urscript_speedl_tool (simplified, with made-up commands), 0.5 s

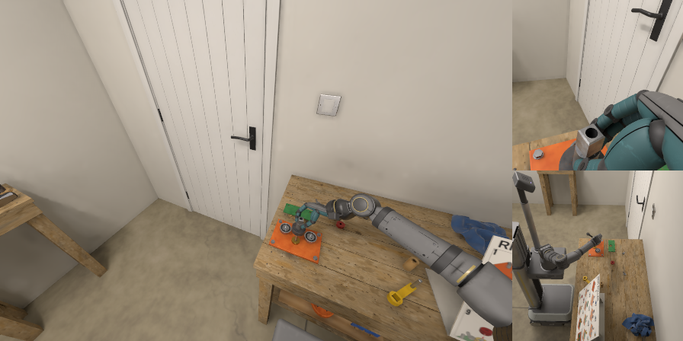R 161 518 380, -52 83 -22, -37 1 93, 17, tips 13 23 104, 20 53 105, 6 53 105. Base. Camera 644, 0 60 80, 100 0 0

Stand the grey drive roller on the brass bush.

speedl(in_tool([-0.021, 0.000, 0.031, 0.00, 0.00, 0.00]), a=5)
rq_move(248)
set_thumb([0.000, 0.000, 0.000])
set_index([0.000, 0.000, 0.000])
set_middle([0.000, 0.000, 0.000])
set_base([0.000, 0.000, 0.000])
